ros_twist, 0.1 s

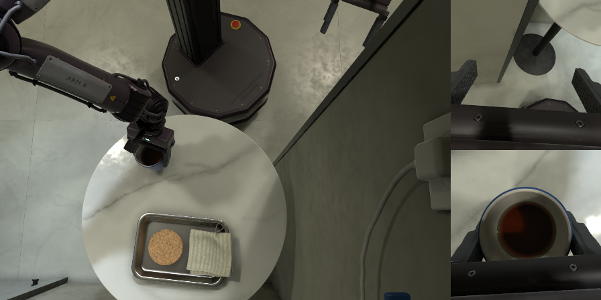R 253 -490 802, 19 -43 -88, -91 -42 0, 79. L 410 79 935, 27 -70 -66, -82 -53 22, 110. Camera 523 -452 1773, -14 12 -98, 70 71 -1

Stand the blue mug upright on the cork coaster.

right_twist: {linear: {x: 0.140, y: -0.106, z: 0.052}, angular: {x: -0.02, y: -0.03, z: 0.04}}
right_gripper: {position: 0.064}
left_twist: {linear: {x: 0.000, y: 0.000, z: 0.000}, angular: {x: 0.00, y: 0.00, z: 0.00}}
left_gripper: {position: 0.110}
